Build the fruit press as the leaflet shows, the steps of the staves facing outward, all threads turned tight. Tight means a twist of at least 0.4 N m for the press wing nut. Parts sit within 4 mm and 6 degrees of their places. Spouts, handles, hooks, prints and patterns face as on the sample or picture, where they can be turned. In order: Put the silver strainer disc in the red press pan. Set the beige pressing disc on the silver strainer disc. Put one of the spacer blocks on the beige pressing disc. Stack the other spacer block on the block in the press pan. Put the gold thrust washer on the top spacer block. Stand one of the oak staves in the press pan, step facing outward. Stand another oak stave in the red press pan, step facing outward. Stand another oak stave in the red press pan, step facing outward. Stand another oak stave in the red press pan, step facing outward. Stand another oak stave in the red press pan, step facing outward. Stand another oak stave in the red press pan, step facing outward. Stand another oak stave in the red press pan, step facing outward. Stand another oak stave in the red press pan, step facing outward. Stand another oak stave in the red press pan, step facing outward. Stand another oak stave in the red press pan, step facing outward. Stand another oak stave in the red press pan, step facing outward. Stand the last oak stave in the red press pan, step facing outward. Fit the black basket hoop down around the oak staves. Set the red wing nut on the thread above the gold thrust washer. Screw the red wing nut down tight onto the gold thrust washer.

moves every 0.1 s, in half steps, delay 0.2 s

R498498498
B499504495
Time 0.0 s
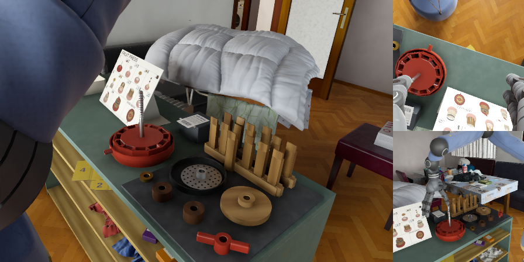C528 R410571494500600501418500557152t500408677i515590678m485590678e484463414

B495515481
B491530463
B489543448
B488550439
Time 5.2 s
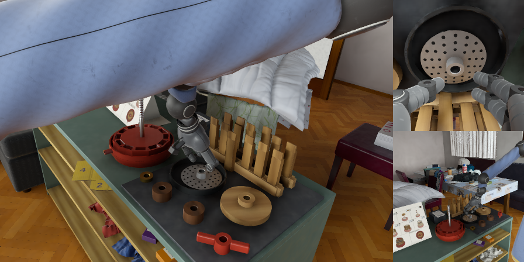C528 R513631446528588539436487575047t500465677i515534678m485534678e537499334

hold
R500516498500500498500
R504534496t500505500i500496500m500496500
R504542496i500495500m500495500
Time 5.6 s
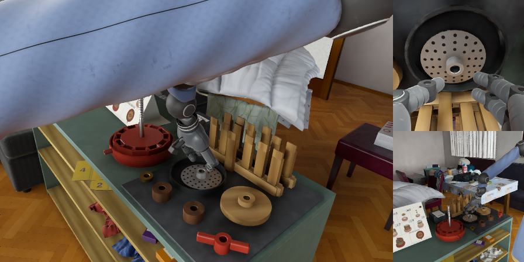C528 R513631446528588539436487575047t500465677i515534678m485534678e537499334

R502536498t500509500i500491500m500491500e506530503
R498520500t500503499i500498499m500498499e504518502
R496506500t500513496i500491497m500491497e502510502
R496498500t500505500i500495500m500495500
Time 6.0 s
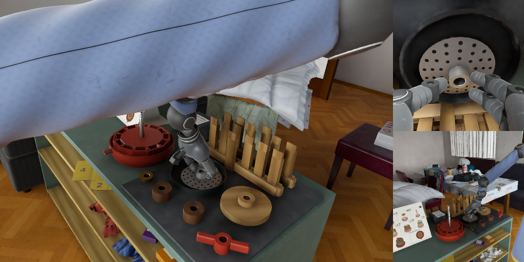C528 R514640445528588539436488575034t500472677i515528678m485528678e538505335

Rt500498501i500497501m500497501
Ri500503501m500499502
Rt500505498i500497499m500498499
Rt500517494i500489496m500490496
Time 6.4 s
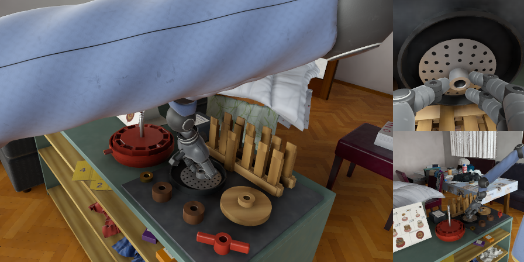C528 R513640445528588539436487575028t500474677i515526678m485523678e539505336

Rt500520493i500485495m500488495
R498494500t500512496i500489497m500494498
R498478500t500512496i500486496m500496499
R498456500t500514495i500484495m500496499
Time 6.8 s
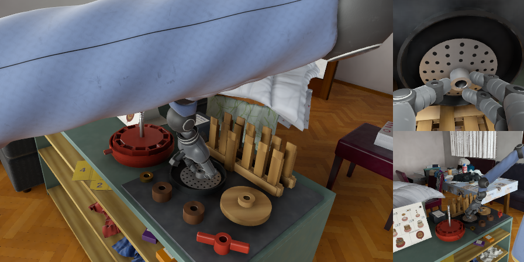C528 R514640445528588539436487575021t500478675i515526678m485517675e539505336

R498428500500498500500t500516494i500481494m500494499e491456479
R496404500500494500500e488440467
R496390502500492500500t500517493i500479493m500496499e487436459
R493386505500492500500t500518493i500477492m500496499e485440461
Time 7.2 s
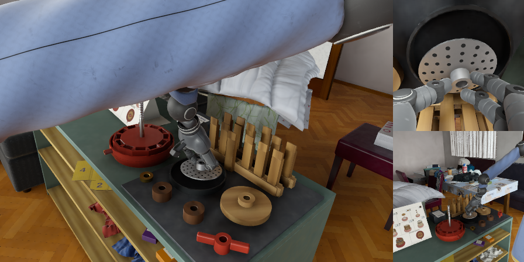C528 R514630445528588539435487575018t500480675i515527678m485514675e538500333

R481392512500492500500t500517494i500478493m500498500e481442476
R467396524500490500500t500515494i500482494m500500501e475444495
R448406538498490500500t500513495i500483495m500503501e472446517
R435418546498490500500t500510496i500484495m500504501e468450536
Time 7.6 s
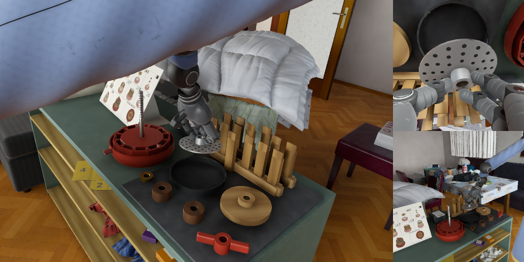C528 R511607447525588541430487570016t500480675i515528679m485511674e534486326

R427430551500492500500t500508497i500486496m500506502e467458546
R422440556500492500500t500507498m500506502e468464552
R418446558500492500500i500487496m500504502e465468559
R416450558500490500500t500507498i500484496m500501501e463470561
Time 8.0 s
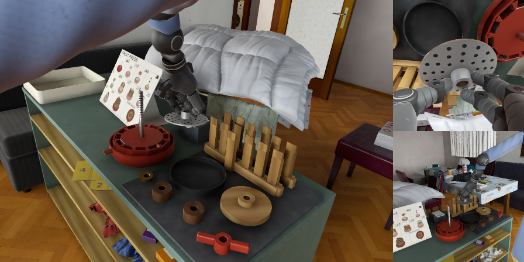C528 R497591457522588542426487566019t500480675i515528679m485515675e527474333

R416450558500490500500i500484495e461472559
R416450558500492500500t500507497i500487496e459472559
R416452558500492500500t500506497i500489496m500501500e458476557
R416454560502490500500t500505498i500490497m500502501e458478557
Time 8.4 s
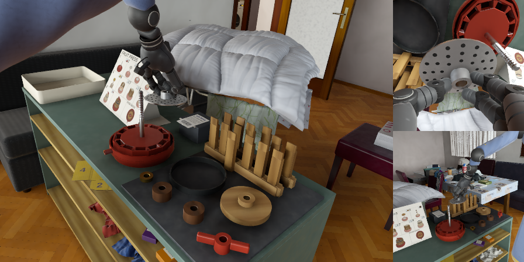C528 R480581469520588543421488560020t500479676i515527679m485516676e518466346

R420474556500490500500m500503501e462488557
R427494549500492502500t500508497i500486496m500501500e469502558
R451518532500494502500t500509497m500498499e487516542
R478526515502496500500m500496498
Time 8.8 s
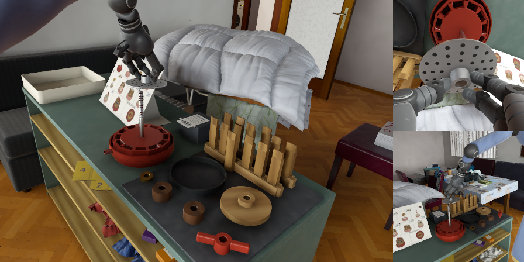C528 R463574481517588544418488555022t500478676i515527678m485518677e507460359

R492520503t500510497i500485496
Ri500485495
hold
Ri500487496m500500501
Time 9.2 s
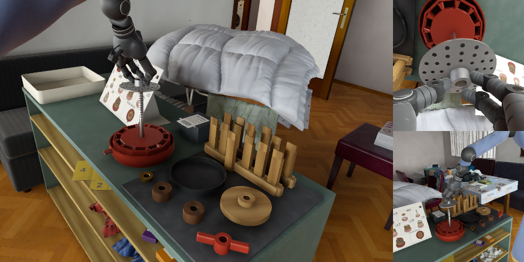C528 R459578485516588545416488553020t500478676i515527679m485515676e505463366

hold
R498500500506500501500t500508497i500488496m500502501
R500500498510500501500t500507498
R501500494512500501500t500506498i500489497m500503501
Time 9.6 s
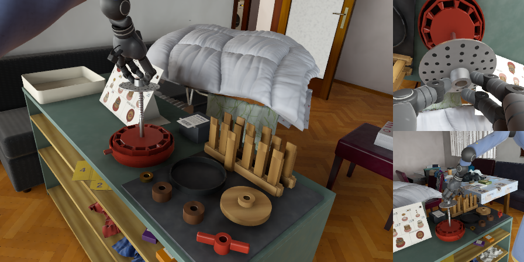C528 R458578485516588546416487553020t500479676i515527679m485515676e505463366

R500500496510500499500
R498498498506500499500t500506498i500490497
Rt500505498m500500499
hold
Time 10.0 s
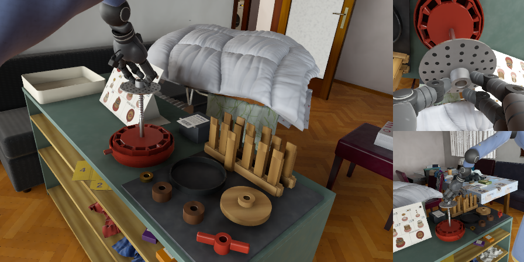C528 R459579484515584552416483552021t500478676i515527679m485517677e509465363

hold
R498504500t500508497i500487496m500498500
R498510500498500498500t500510496i500485495m500497499
R496518500t500511496m500496499
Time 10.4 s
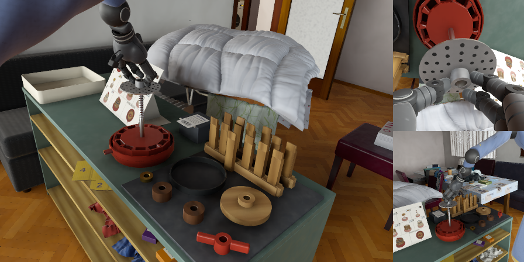C528 R459579484515584553416483552022t500478676i515527679m485517676e509465363

R496522500i500485495
R498526500m500499500e507518509
R498530498e507518509
R496540498e510526513
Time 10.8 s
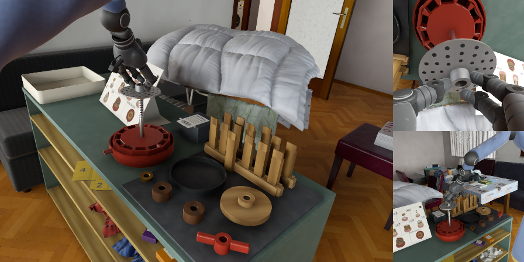C528 R459584484516584552416484552019t500478676i515527678m485514675e509467365

R496554500t500509497i500486496m500501501e514538518
R496572500e515550526
R496588500e516560532
R496596498t500508497i500487496e518568532
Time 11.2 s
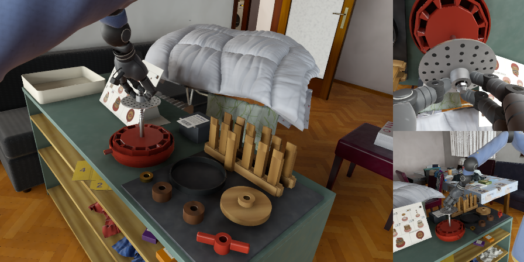C528 R459594484516584552416484552020t500478676i515527678m485514676e510472368

R498594498i500488496m500501500e518568530
R496588498t500507498e515566528
R496576498t500505498i500491497e513560523
R498556498t500502499i500497499e510546515
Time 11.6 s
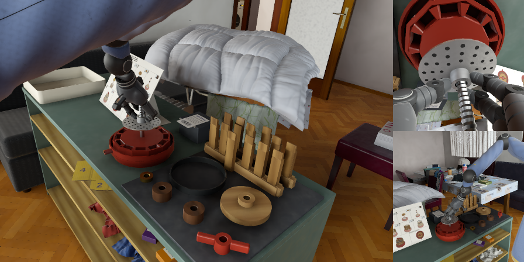C528 R459615484516584552416484552020t500478676i515527679m485515676e513485376

R498536500t500499500i500501500e507532509
R498514500t500498500i500502500m500502500
Rt500497500i500503500m500504500
Rt500496500i500504500m500505501
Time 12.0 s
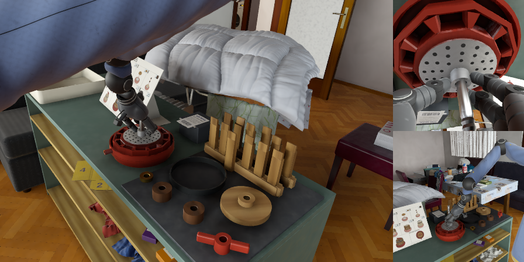C528 R459626484516584552416484552023t500477676i515528679m485516676e514494380

Rt500489500i500510499m500515501
Ri500506499m500515501
R498492500i500502499m500512501
R498474500t500496500i500499500m500506501
